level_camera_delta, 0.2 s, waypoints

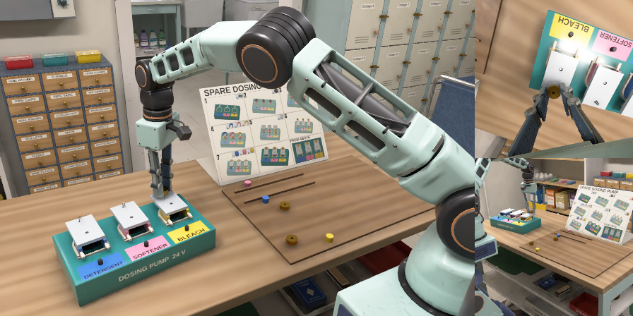R -169 516 825, -1 100 0, -37 0 -93, 26. Base. Camera 635, 1 46 89, 100 -3 0

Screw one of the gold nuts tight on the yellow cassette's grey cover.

R500501500500492500512 B500500500
